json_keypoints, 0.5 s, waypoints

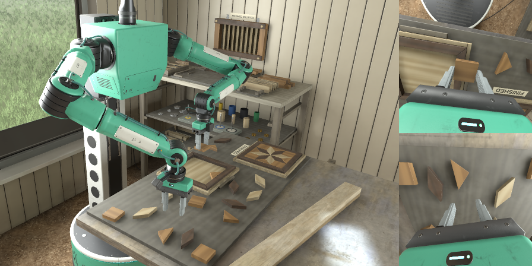R 584 -348 798, 0 0 -100, -98 -20 0, 50. L 383 127 808, 0 0 -100, 1 100 0, 53. Base. Camera 1193 -1166 1511, -50 78 -39, 83 56 5
{"right": {"points": [584.0, -347.5, 917.9, 617.9, -340.7, 797.8, 549.4, -354.7, 798.0]}, "left": {"points": [382.9, 127.0, 928.0, 383.8, 163.9, 808.1, 382.7, 90.6, 807.9]}, "base": [0.0, 0.0, 0.000]}

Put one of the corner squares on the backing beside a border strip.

{"right": {"points": [594.4, -415.0, 900.2, 628.3, -407.2, 780.2, 560.2, -423.0, 780.3]}, "left": {"points": [385.7, 69.4, 911.1, 386.1, 102.5, 791.0, 385.7, 35.3, 791.3]}, "base": [0.1, 0.0, 0.000]}
